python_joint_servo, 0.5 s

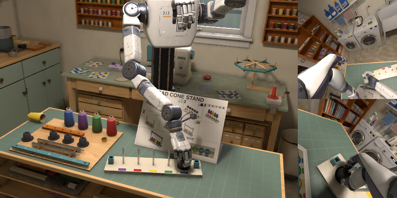R joints 39 5 -48 44 16 -37 29, 666 -62 48, 1 4 -100, 99 17 2, 31, tips 16 23 124, 24 69 126, 6 68 125, -10 43 56, -22 42 51. L joints 111 2 -77 78 71 -98 73, 557 -96 634, 0 0 -100, -100 0 0, 96, tips 15 12 123, 21 -106 124, 4 -106 125, -13 -107 122, -28 -104 102. Torso joints 925. Base. Camera 1739 -423 840, -90 16 -40, 17 99 2
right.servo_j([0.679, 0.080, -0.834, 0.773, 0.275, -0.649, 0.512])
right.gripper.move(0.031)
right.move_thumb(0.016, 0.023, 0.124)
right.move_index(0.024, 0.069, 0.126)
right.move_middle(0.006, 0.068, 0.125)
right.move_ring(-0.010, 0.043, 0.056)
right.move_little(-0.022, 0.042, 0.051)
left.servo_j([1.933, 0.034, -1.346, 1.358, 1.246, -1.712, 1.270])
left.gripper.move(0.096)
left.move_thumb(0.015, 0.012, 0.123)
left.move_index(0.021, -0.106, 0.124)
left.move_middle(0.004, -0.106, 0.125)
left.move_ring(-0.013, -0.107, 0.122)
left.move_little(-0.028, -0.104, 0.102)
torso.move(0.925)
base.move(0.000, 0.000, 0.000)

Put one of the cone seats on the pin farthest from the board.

right.servo_j([0.674, 0.097, -0.830, 0.825, 0.275, -0.686, 0.516])
right.gripper.move(0.041)
right.move_thumb(0.015, 0.017, 0.125)
right.move_index(0.024, 0.075, 0.126)
right.move_middle(0.006, 0.074, 0.125)
right.move_ring(-0.011, 0.043, 0.056)
right.move_little(-0.022, 0.042, 0.050)
